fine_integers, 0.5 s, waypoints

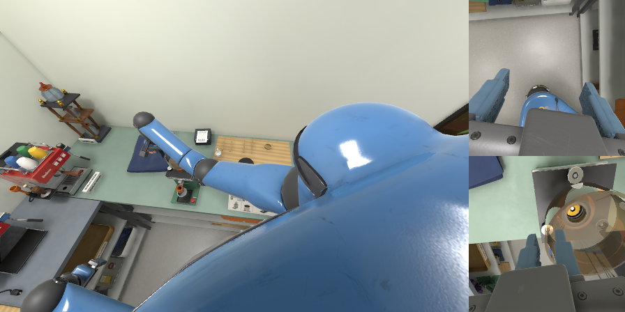R 654 -51 1108, 0 0 -100, -64 -77 0, 23. L 376 386 1038, 29 18 -94, 50 -86 -1, 94. Base. Head -38 55. Camera 87 -45 1746, 45 -35 -82, -62 -79 0
65356,-5127,110845,29574,-10597,-7,2287,37591,38623,103805,-29000,-7785,-5077,9400,0,0,0,-6632,9602

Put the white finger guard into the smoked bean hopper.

65803,-8456,115308,31068,-8661,1053,2287,37585,38630,103810,-29001,-7786,-5079,9400,2,0,4,-6627,9603
